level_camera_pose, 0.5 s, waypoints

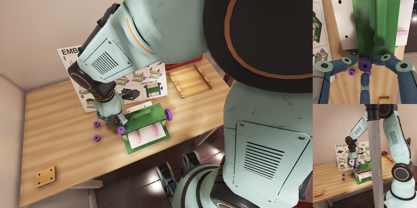R -151 505 236, 0 100 -1, -22 -1 -98, 36, tips 0 -26 147, 23 13 146, -23 13 147. Base. Head -22 60. Camera 642, 0 87 50, 100 0 0
R462626309500600499478499402036t500500500i500500500m500500500 B500500500 E500500

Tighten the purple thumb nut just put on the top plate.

R462628309501600500567499426009t500510500i491495501m507495500 E500499
